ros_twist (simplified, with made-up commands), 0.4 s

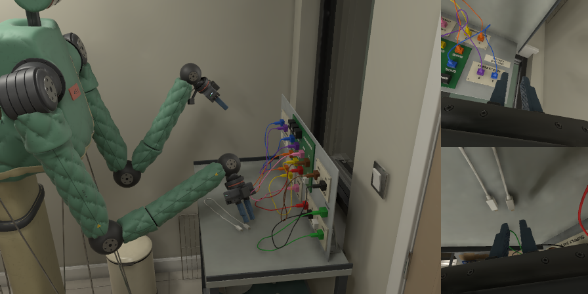R 722 -127 52, 29 -46 -84, 84 54 -1, 19. L 682 303 336, 65 14 -74, -21 98 0, 24. Base. Camera 501 -1434 983, 8 90 -44, 99 -10 -2

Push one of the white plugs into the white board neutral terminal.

right_twist: {linear: {x: 0.030, y: -0.050, z: -0.065}, angular: {x: 0.00, y: -0.01, z: -0.03}}
right_gripper: {position: 0.019}
left_twist: {linear: {x: 0.001, y: -0.003, z: 0.000}, angular: {x: 0.00, y: 0.00, z: 0.00}}
left_gripper: {position: 0.024}
cmd_vel: {linear: {x: 0.000, y: 0.000}, angular: {z: 0.000}}
